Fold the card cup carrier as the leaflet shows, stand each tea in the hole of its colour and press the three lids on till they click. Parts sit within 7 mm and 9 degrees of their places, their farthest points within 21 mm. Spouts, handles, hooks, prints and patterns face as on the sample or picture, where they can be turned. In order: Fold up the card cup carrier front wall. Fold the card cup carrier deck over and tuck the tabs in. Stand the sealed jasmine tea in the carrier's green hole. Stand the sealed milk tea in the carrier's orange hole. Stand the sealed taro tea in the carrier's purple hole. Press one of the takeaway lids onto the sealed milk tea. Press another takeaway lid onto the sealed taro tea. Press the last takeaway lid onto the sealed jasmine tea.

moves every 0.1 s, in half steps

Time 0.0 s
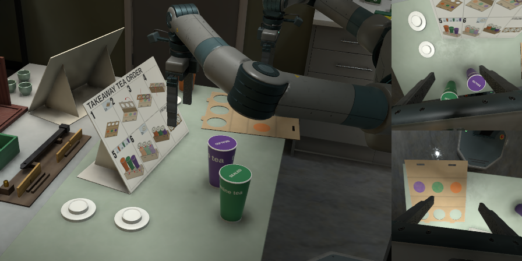C530 R572679655500600500472500404128e620619724 L499666553500600500527500596128e540611479

R503498499 L503498499
B500496500
B501487500
B502473500
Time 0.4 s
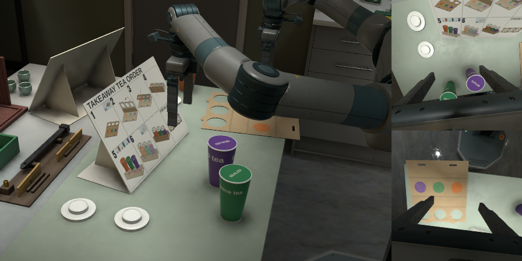C530 R572678657500600501472501404128e620619726 L499667554500600500527499596128e540611481

B504459500
B505448500
B505441500
B505437500
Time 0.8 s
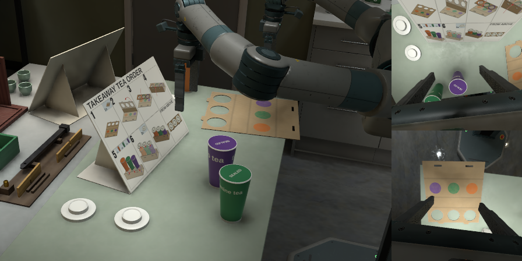C530 R577679680500600500472500404128e624620746 L504666578500600500527500596128e544611501

B505436500
B505438500
B505443500
B504450499
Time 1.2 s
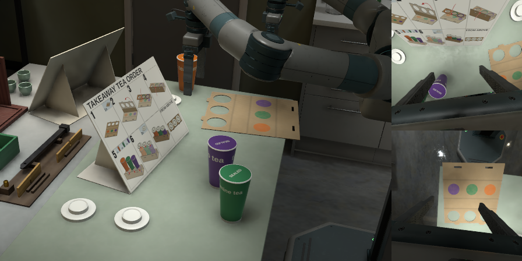C530 R582679705500600500472500404128e629619771 L509666603500600500527500596128e549611526

B503461499
B502474500
B501488500
hold
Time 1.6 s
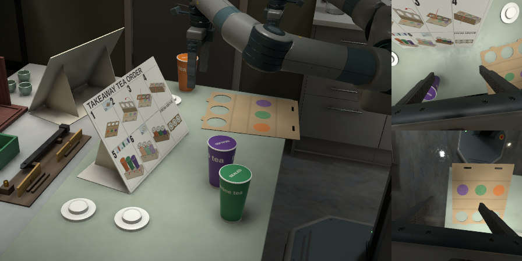C530 R584679715500600500472500404128e631619783 L511666613500600499527500596128e552611538

hold
hold
hold
hold
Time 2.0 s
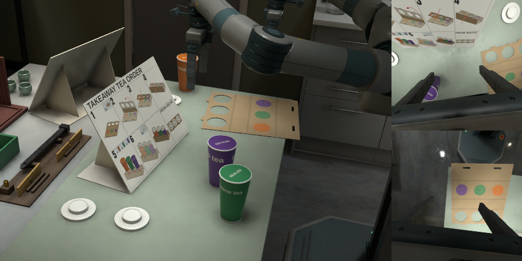C530 R583678713500600500472500404128e631619783 L510666611500600500527500596128e551611538

hold
hold
hold
hold
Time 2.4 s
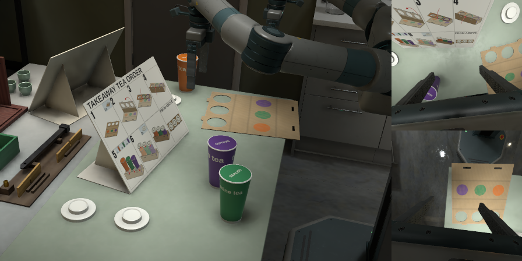C530 R584678714500600500472500404128e632619783 L510666612500600500527500596128e551611538

hold
hold
R492508493500490500500 L515506505500506500500
R481520488500478500500 L530518511500514500495
R470532482500466500500 L554534521499526502500
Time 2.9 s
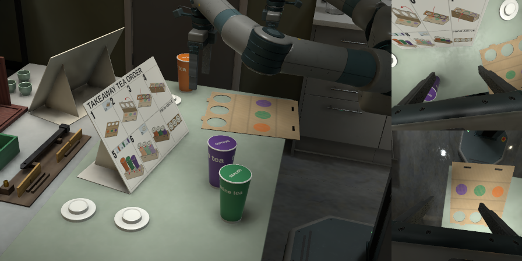C530 R582680713500600500477500403128e630620783 L512668613500600500530500595123e551611538

R463538478498458499500 L572546531499534502500
R461540477498456499500 L587556535499540502497
R460542475498454499497 L595560540500542500494
R459542477500454500500 L597560538500544500500
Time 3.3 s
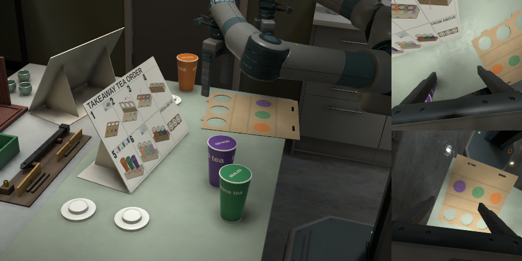C530 R575688709501600499506499400125e623625779 L527678619498600499553501585117e550615537

R459542477499454502500 L596560540500544500496e488524519
R459540477499454502500 L596560540500546500500e486524525
R459540477497454501500 L596560542500546500497e484526533
R459540477498454499500 L596562540498546499500e481528540
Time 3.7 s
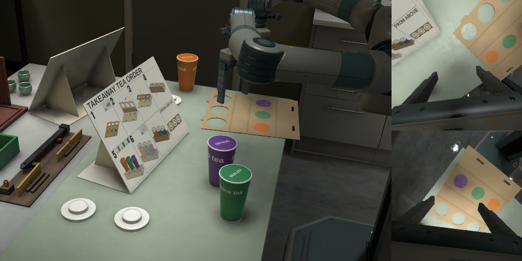C530 R567695705502600499533498406125e616630775 L544689626498600499574502567110e548619541

R459542477498456499500 L595562540498544499497
R459542477500456500500 L595562540500544500500
R459542477499456502500 L595560540500544500497
R460540475499454502500 L596560540500544500500
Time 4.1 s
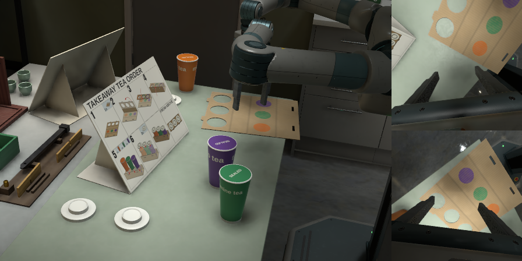C530 R560703701503600499557498418125e610634770 L560700633497600499589503545104e545624550

R460540475497454501500 L596560540500544500500
R459542477497454501500e466520469 L596562540500544500500
R459542477498454499500 L595560540500544500500e487538584
R459542477500454500500 L596562542500544500500
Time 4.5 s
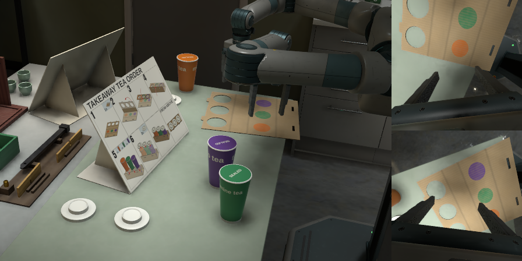C530 R552710697504600498577496437125e604638765 L576711640496600499598504520104e542631563

R459540477499456502500 L594560542499544502500
R461540477499456502500 L595560540499544502500
R459540477497456501500 L589556538499542502500
R459540477498454499500 L574546531500536500500
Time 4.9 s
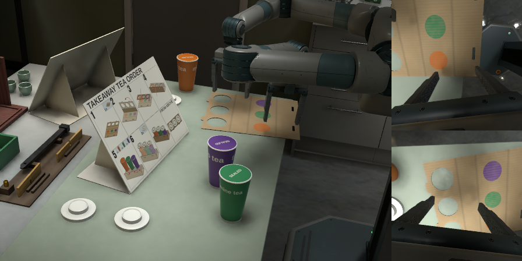C530 R545717693504600499591496460125e599642759 L591721647495600500600505495104e541638581

R459540477498454499500 L556534522500526500500
R463536478499458502500 L532518510
R469532480499466502500 L516508503503506499500
R481520488499478502500
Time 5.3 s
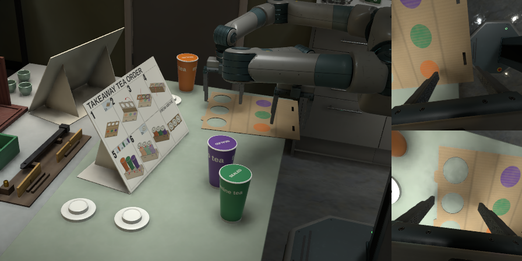C530 R538724690505600499598495483125e594647752 L597724649495600501599505486104e542643590

R492508493
L502498501500500500500
L502498501
hold
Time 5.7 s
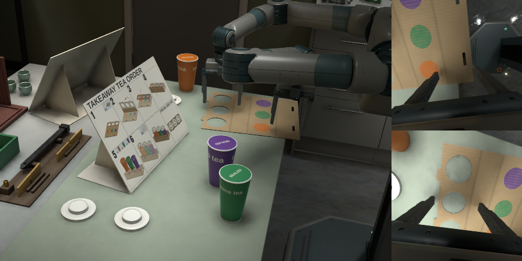C530 R538725690505600499599495485125e594647751 L597724649495600501599505486104e542643589

hold
hold
hold
R503496499 L503498497
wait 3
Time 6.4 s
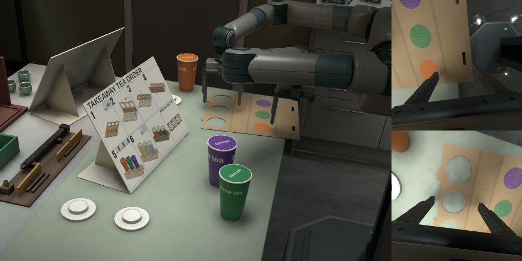C530 R538724690504600499599495485125e594647751 L597724649495600501599505486104e542643589

R503516499 L502516501
R503536499 L502536501
R503548499 L503546499
R501544498502500501497 L501544498500500500497
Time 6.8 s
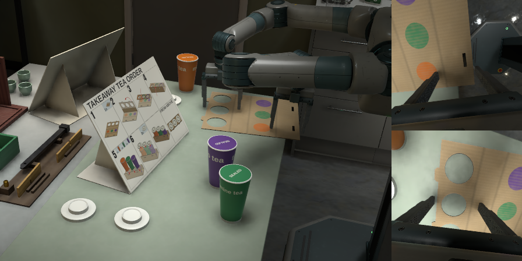C530 R538730690505600499599495485125e594650751 L597730649496600501599504486104e542647589

R501530498 L501530498
R504520499500500500497 L500520500500500500497
R504520499 L498514499
R507520498499498496497 L498514499499500497497
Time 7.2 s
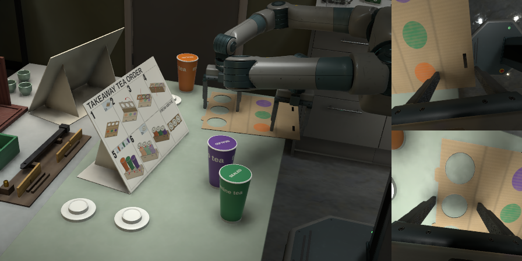C530 R538731690502600500599498485116e594652751 L597732649494600501599506486099e543649589

R509520499e496506492 L498516499
R509522499499498496497
hold
R509522499499498496497 L496518499
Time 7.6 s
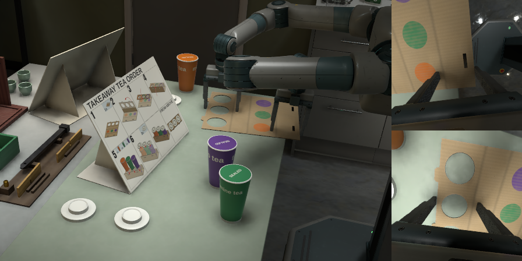C530 R538731690502600500599498485114e594651750 L597732649494600501599506486098e543649589

R509518499501498504500 L496514499499500489500
R509514499502500513497 L496510499496500478500
R509506499504500526500 L496502499494500465497
R511498499507500540497 L494496498493500454500
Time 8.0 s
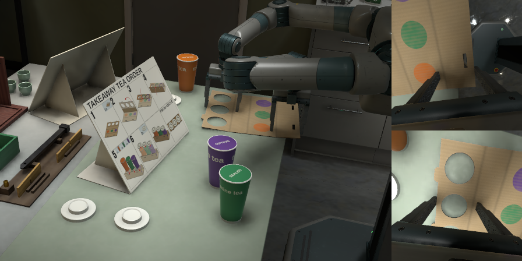C530 R538730690493600501599507485113e595650752 L597731649504600499599496486098e542649586

R513492498506500548500 L492492500493500448500
R515490498507498550500 L490492499492500445500
R520490498507498550500 L487492500492500445497
R521492498507498550497 L485492502494500446500
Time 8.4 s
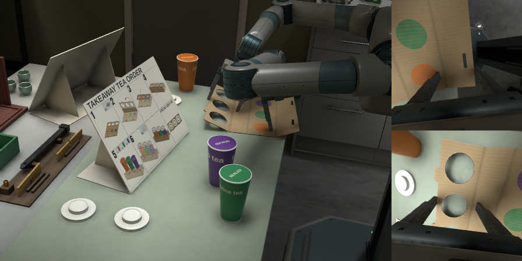C530 R539726689465594506593535486111e600649759 L596727649533594494593467486096e542650577

R524492497507498550500 L483494501494498446497
R524496497505498544497 L483496501494498452497
R518506497501498523497 L487506500496498472497
R509518499499498497507 L496516499501498498504
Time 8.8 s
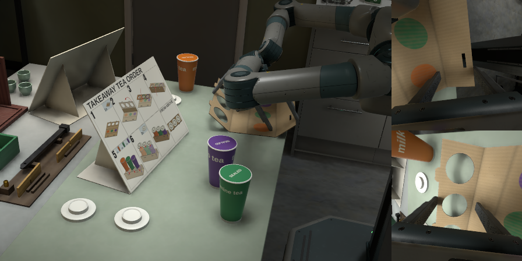C530 R541722689445583508582556488108e604653763 L594724650554584492583446487093e543656573

R500528500496498474500 L504524499503498524500
R496534501494498458512 L509526499505498539509e495470511
R495536503494500450500 L511528497507500544500e495466522
R497540501493500448505 L507530498507500546505
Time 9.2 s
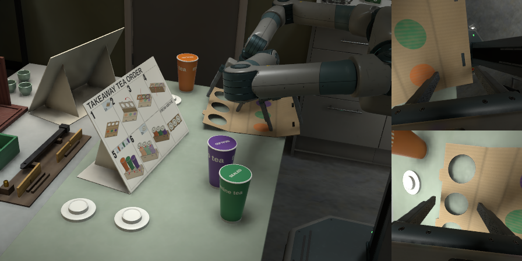C530 R538725689465593505592536486122e602649761 L596726649534594495593466486103e542651575

R499546502493500450500 L507530498507500546500
R502550501493500454500 L505532497505500545500
R504542499495500467500 L503524499505500531500
hold
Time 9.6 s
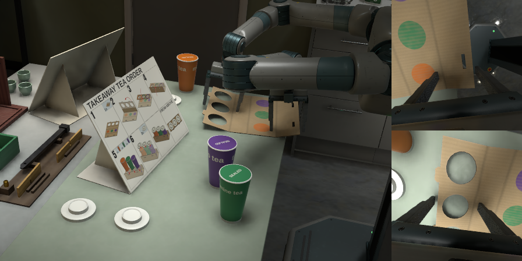C530 R537730690491600501598509485123e597649754 L597730649509600499598491485105e542647583

hold
L499508497499500497500
hold
L498506499498500499492
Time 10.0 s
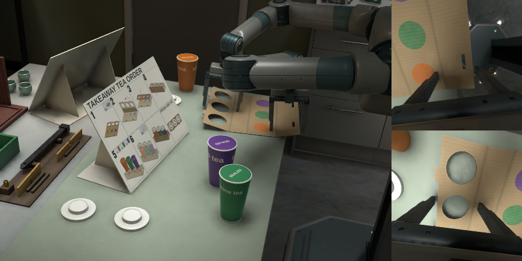C530 R537730690492600501599508485123e596649753 L597730649509600499599491485105e542647584

L494496498500500513500
L492482500503500524500
L487466500
L480452502502500507500
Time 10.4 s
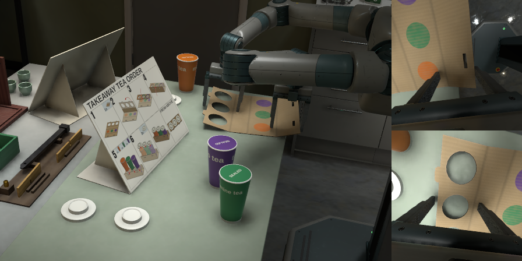C530 R537730690492600501599508485123e596649753 L596727649498600500599502485097e542644588

L469446505
L463446505499500496500
L465450506
L472458504
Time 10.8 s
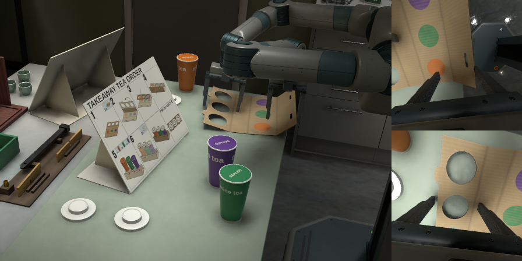C530 R537730690492600501599508485123e596649753 L592719650501600499599499485098e542636584

L482468503
L494478500501500503460
L507486498501500503460
L513490498501500504460
